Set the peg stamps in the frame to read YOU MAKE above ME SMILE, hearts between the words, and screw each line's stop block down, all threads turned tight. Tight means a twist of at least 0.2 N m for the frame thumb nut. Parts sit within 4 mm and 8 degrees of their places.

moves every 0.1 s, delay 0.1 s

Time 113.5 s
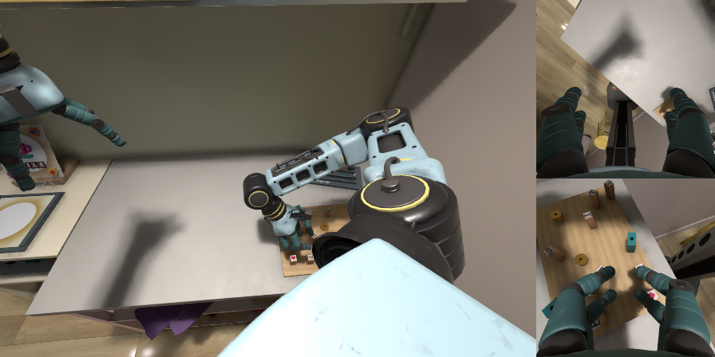C549 R529644315559580486477500403026t519479631i519521631m481521631r481479631e565570339 L425559315500600500568500574112t519566631i519434631m481434631r481566631e426519239

R492500478500475499500
R492500479500475499500
R493501481500477499500
R495503485500482499500
R497505490500489499500
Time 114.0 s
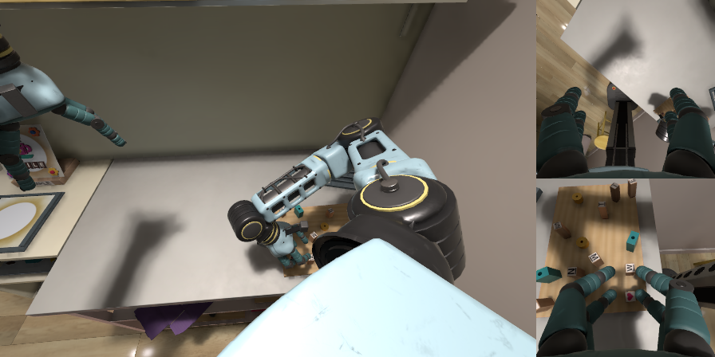C549 R526644308561579506510500400026t519479631i519521631m481521631r481479631e556577340 L425559315500600500568500574112t519566631i519434631m481434631r481566631e427519239

hold
R499502498500498500500
R500501499
R500500499
hold
hold
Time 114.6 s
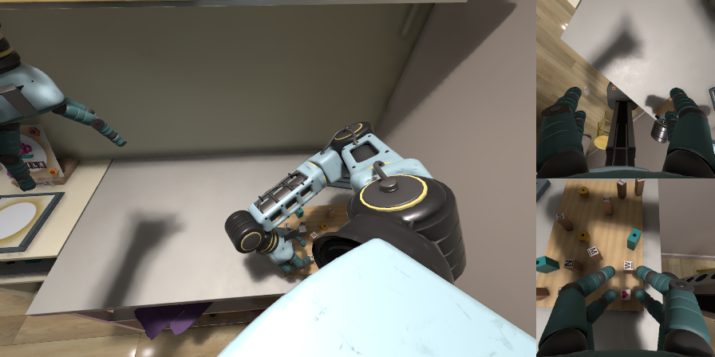C549 R526645308561578509515500401026t519479631i519521631m481521631r481479631e554578340 L425559315500600500568500574112t519566631i519434631m481434631r481566631e427519239

R500505499
R500510499
R500514499
R500514499t500505500i500495500m500495500r500505500
R500511499
R500508498t500505500i500495500m500495500r500505500
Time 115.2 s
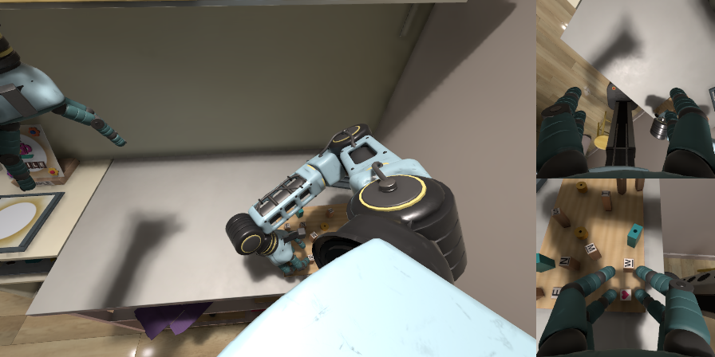C549 R526650308561578509515500401021t519481631i519519631m481519631r481481631e553580339 L425559315500600500568500574112t519566631i519434631m481434631r481566631e427519239

Rt500503499i500496499m500496499r500504499
Rt500506498i500492497m500491497r500509497
Rt500501500i500499500m500499500r500501500
R500498499t500499501m500499500r500501500
R501493501
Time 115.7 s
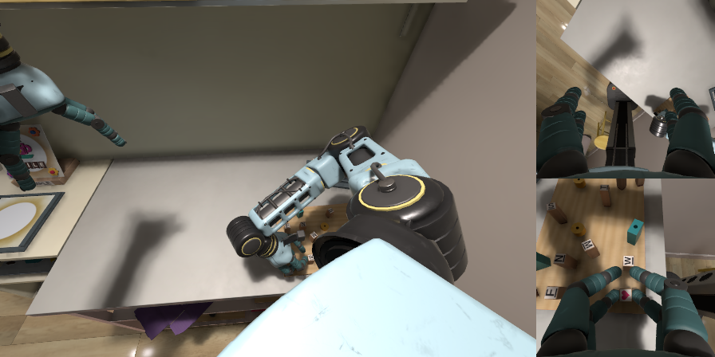C549 R526651308561578509515500401010t519487630i519513630m481516631r481484631e553580339 L425559315500600500568500574112t519566631i519434631m481434631r481566631e427519239

R503485506500501500500r500502500
R509474519500503500500m500498500
R516466534500504500500
R522469549500506500500r500503500
R527477558500507499500
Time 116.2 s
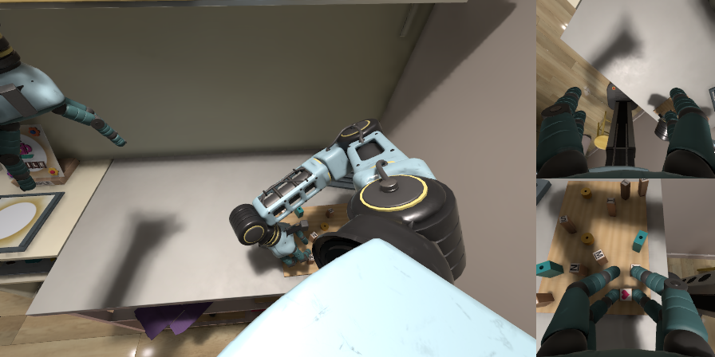C549 R529643315561579507512500401013t519485631i519515631m481516631r481484632e563572340 L425559315500600500568500574112t519566631i519434631m481434631r481566631e427519239

R529487563500507499500r500503499
R530493564501507499500m500497500
R529497565501507500500m500497499
R530498565501507500500m500496499
R530499566501506500500
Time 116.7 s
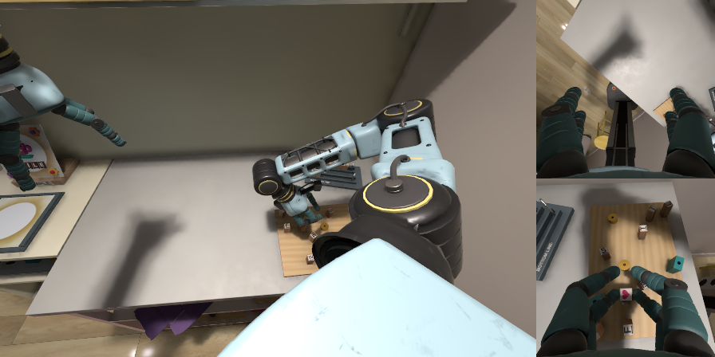C549 R540639340562579500501499400013t519485631i519515631m481516632r481485632e575562336 L425559315500600500568500574112t519566631i519434631m481434631r481566631e426519239

R530499566501506500500
R530499566501506500500m500496498r500503498
R530499565501507499500r500504498
R530499565501507499500
R529499565502506500500
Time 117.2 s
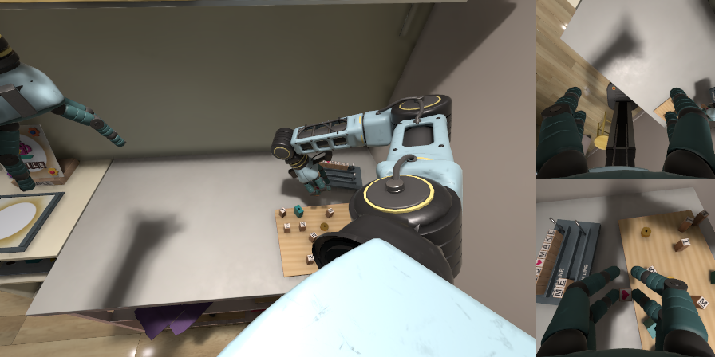C549 R552639367562578493491498400013t519485631i519515631m481515631r481484631e576560336 L425559315500600500568500574112t519566631i519434631m481434631r481566631e426518239

R528499561502506500500m500496499
R525500555502506500500e476508511
R518500539
R510501523
R505500510r500505499
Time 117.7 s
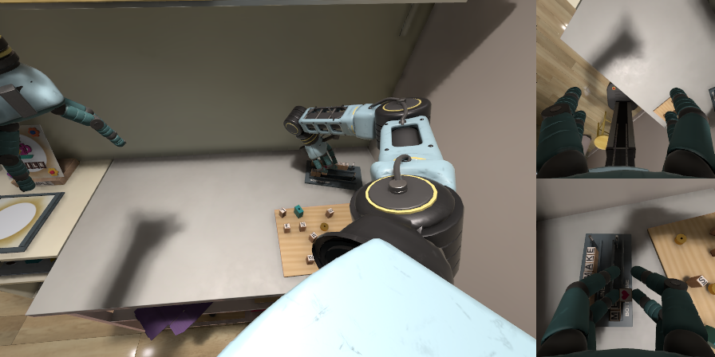C549 R562639389561579488482499402013t519485631i519515631m481515631r481484631e569563339 L425559315500600500568500574112t519566631i519434631m481434631r481566631e426518239

R502500503501500499500m500495499
hold
hold
Rm500495498
hold
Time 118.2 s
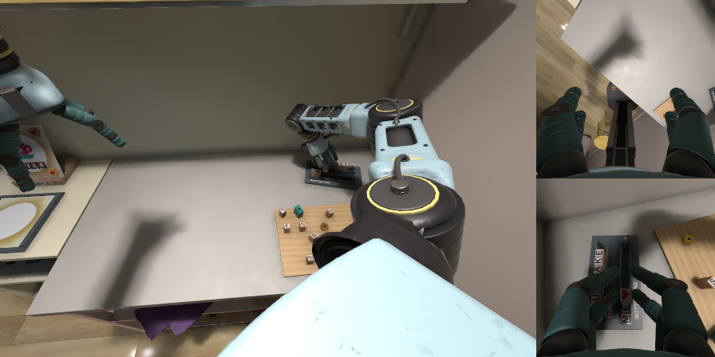C549 R563640391561578489482500402013t519485631i519515631m481515632r481485631e568564339 L425559315500600500568500574112t519566631i519434631m481434631r481566631e426518239

R499504498
R498513499m500495498
R497520499
R497523499
R497521499r500506498
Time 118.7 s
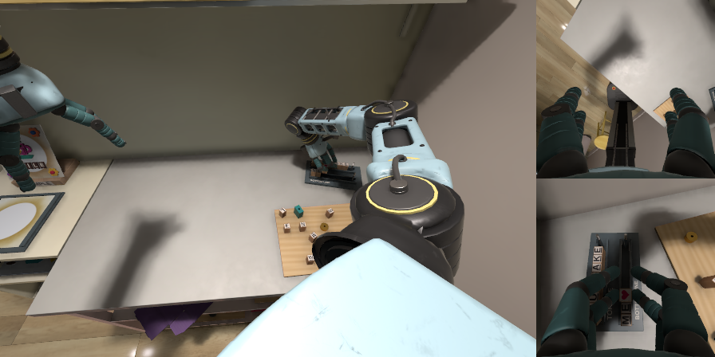C549 R562644391561578488482500402013t519485631i519515631m481515631r481484631e565566340 L425559315500600500568500574112t519566631i519434631m481434631r481566631e426519239

R498517498
R499511498t500493499i500507500m500502498r500499498
R500507498t500493499m500503498r500498498
Rt500495500i500505500m500503499r500497499
Rm500503500r500496500
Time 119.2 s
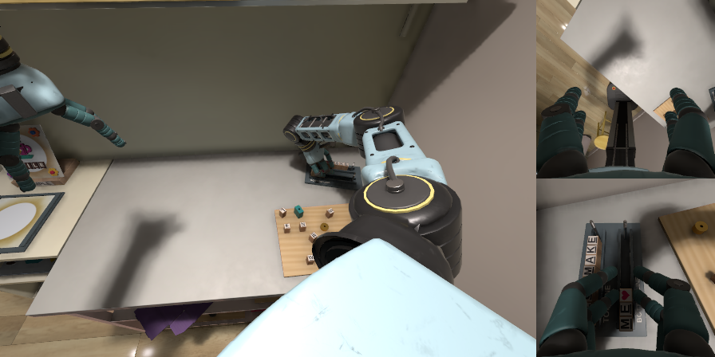C549 R562650391561578488482500402024t519480630i519520631m481517630r481483630e563569340 L425559315500600500568500574112t519566631i519434631m481434631r481566631e426518239

Rm500503501r500496501
hold
Rm500502501
hold
R500498499
R500493499500501501500
R500487498500503501500
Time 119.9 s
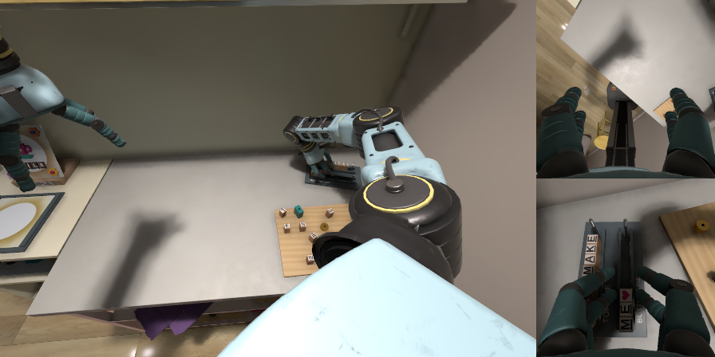C549 R562650391561578489482500402026t519479631i519521631m481521631r481479631e563569340 L425559315500600500568500574112t519566631i519434631m481434631r481566631e426518239

R500482495501509502500
R501481490501514503500
R501486479501519504500
R500491468501521504500
R500496459501522504500
